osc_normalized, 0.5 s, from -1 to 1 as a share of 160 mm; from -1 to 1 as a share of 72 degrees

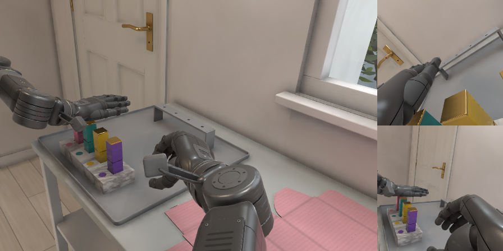R 431 -186 159, -8 71 -70, 66 57 50, 36, tips 15 21 124, 21 72 125, 4 72 125, -12 73 122, -28 75 109. L 507 138 75, 45 14 -88, -86 -22 -47, 29, tips 56 -104 75, 26 -141 100, 4 -154 102, -17 -145 97, -40 -123 85. Base. Camera 149 -551 472, 62 65 -44, 74 -68 5

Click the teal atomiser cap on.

[-0.001, 0.002, 0.001, 0.000, 0.000, 0.000, 0.24, 0.000, 0.000, 0.000, 0.000, 0.000, 0.000, 0.000, 0.000, 0.000, 0.000, 0.000, 0.000, 0.000, 0.000, 0.000, -0.001, -0.007, -0.008, 0.007, -0.001, 0.000, 0.40, 0.000, 0.000, 0.000, 0.000, 0.000, 0.000, 0.000, 0.000, 0.000, 0.000, 0.000, 0.000, 0.000, 0.000, 0.000, 0.000, 0.000, 0.000]
